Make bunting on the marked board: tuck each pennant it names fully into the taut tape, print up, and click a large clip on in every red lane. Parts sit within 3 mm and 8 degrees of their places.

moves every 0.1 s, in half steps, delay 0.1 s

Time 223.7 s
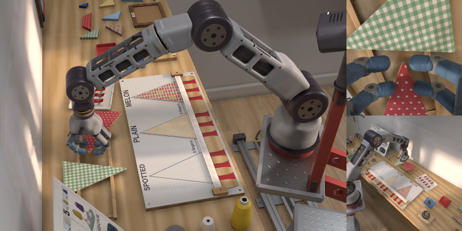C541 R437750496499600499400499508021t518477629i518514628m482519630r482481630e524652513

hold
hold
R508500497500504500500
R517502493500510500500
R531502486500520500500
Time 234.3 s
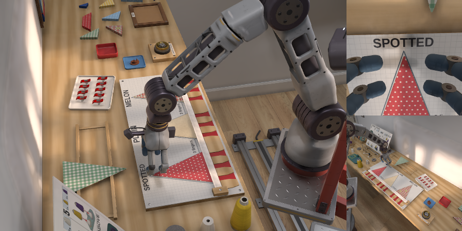C541 R486748481490600498480500598048t518468631i518532630m482532630r482468630e564628498

R500500500
hold
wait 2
Rt500496504i500504505m500504505r500496505
Rt500486512i500517513m500517513r500484513
Rt500471516i500531516m500531516r500469516
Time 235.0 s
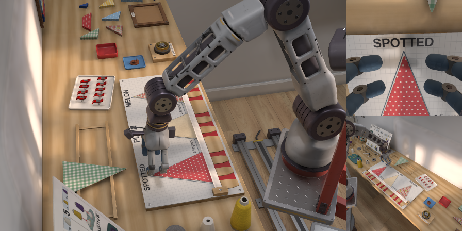C541 R486748481490600498480500598052t518466633i518534633m482534633r482466633e564628498

Rt500468512i500534511m500535511r500466511
Rt500475505i500522505m500522505r500478505
Rt500485500i500513500m500513500r500487500
Rt500493499
hold
R499500502t500502499i500499500m500499500r500501500
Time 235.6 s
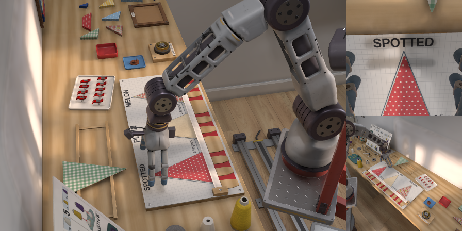C541 R486748481490600498480500598126t518427647i518574647m482574647r482426647e564628498

R494500513t500506500i500494500m500495500r500505500
R485500526499500502500t500509500i500491500m500491500r500509500
R471500551499502506500t500510500i500490500m500490500r500510500
R458498573497502510500t500509500i500490500m500489500r500511500
R449498589498502513500t500507500i500489500m500489500r500511500
